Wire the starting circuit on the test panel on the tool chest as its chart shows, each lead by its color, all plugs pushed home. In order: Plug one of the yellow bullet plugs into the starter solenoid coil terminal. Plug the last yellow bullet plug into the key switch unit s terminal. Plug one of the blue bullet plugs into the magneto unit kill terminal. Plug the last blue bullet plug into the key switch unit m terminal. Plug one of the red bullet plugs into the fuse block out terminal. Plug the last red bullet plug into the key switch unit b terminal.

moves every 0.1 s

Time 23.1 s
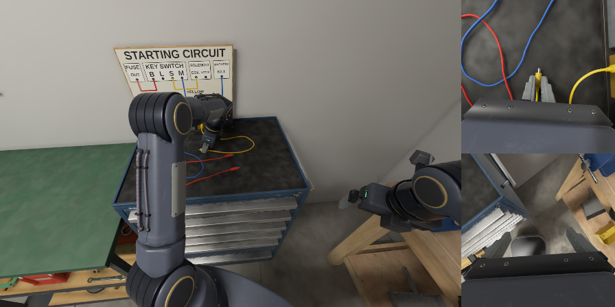C545 R584606306515594531591500458110e579538210 L472639396466594504512500599011e468550326 E525545

L499501499
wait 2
L497489500500502500500
L495476501500507500500
L493467503500516500500
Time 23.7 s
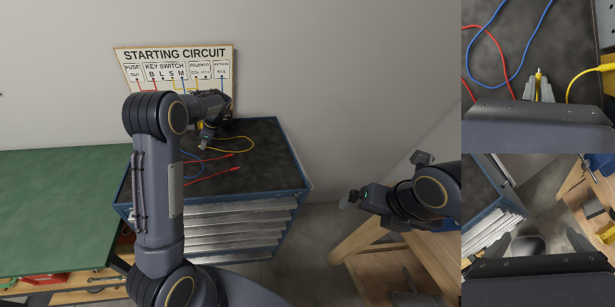C545 R584606306515594531591500458110e579538210 L470633396466594507520500598010e467549324 E525545

L490467504500525500500
L485470506500532500500
L480473507500537500500
L475482509500539500500
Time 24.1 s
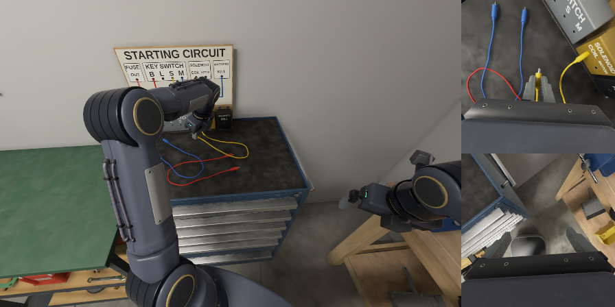C545 R584606306515594531591500458110e579538210 L464621400473594522563500578010e458544317 E525545

L472490510500539500500
L471499512500538500500
L471505514500537500500
L473511516500534500500
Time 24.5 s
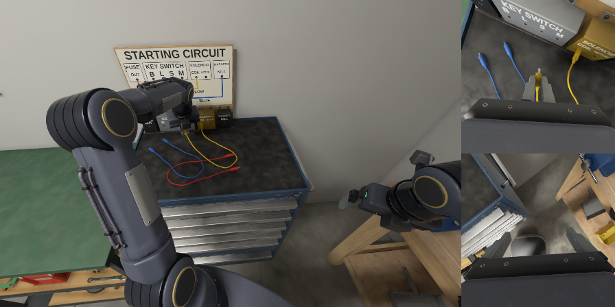C545 R584606306515594531591500458110e579538210 L453621404486594531592500540010e448543312 E525545

L477515517500530500500
L484518516501519500500
L489518514501510500500
L494511508
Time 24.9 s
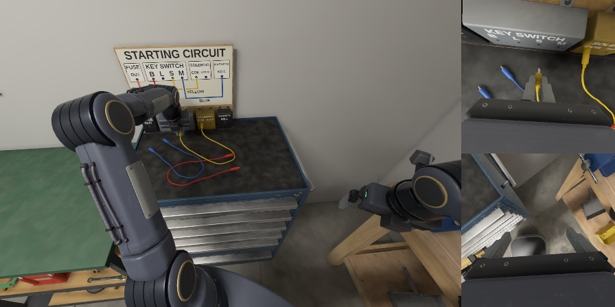C545 R584606306515594531591500458110e579538210 L445629412496594534599500510010e443547317 E525545

L498504502500501500500
hold
hold
L498498505
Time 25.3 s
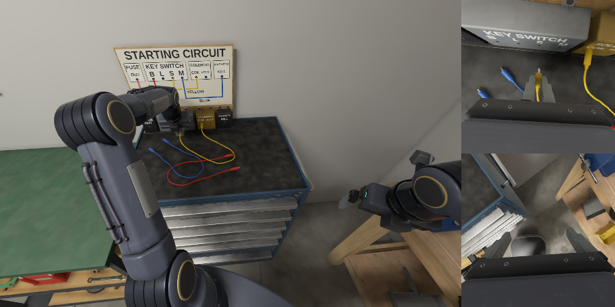C545 R584606306515594531591500458110e579538210 L445630413497594534600500510010e443548319 E525545

L497498512
L497499516500501500500
L497499515
L497499513
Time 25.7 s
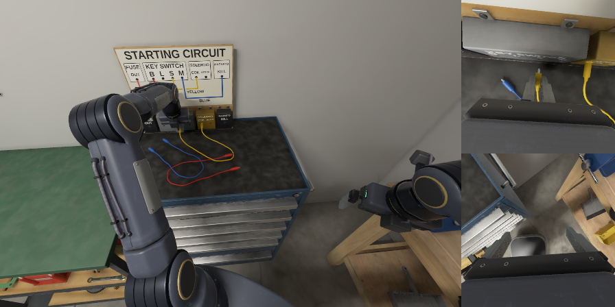C545 R584606306515594531591500458110e579538210 L443629419497594534600500509010e443552323 E525545

L498499511
L498499509
L499499508
L499499508
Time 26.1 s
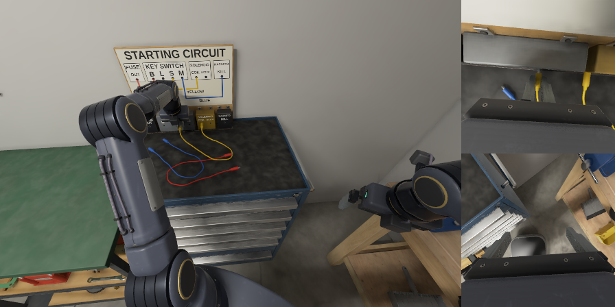C545 R584606306515594531591500458110e579538210 L443630423497594534600500509010e444554327 E525545

L499499508
L499499509
L498499510
L498499510
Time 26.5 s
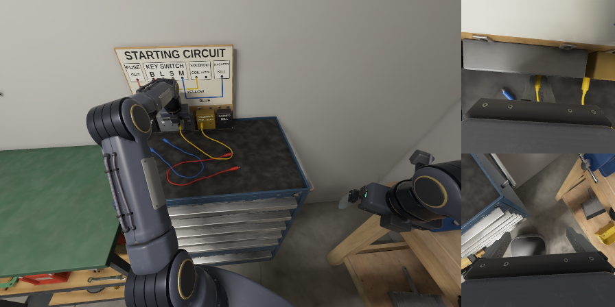C545 R584606306515594531591500458110e579538211 L443630426497595532600500509010e444557330 E525545

hold
hold
hold
L499499501
L500499498
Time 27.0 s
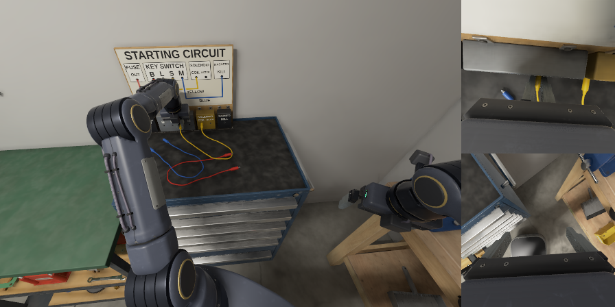C545 R584606306515594531591500458110e579538210 L443630426497594533600500509010e444557330 E525545

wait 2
L500498498
hold
L500498498500500500518
hold
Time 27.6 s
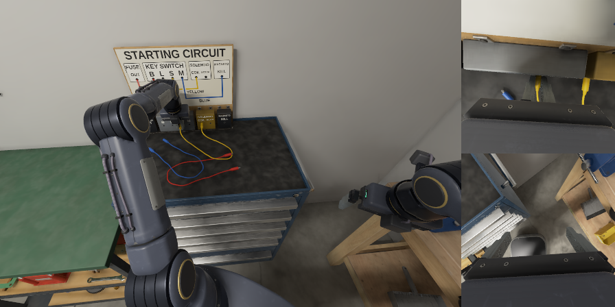C545 R584606306515594531591500458110e579538210 L443630425497594534600500509010e444556329 E525545

hold
hold
hold
L500500499
L500498498
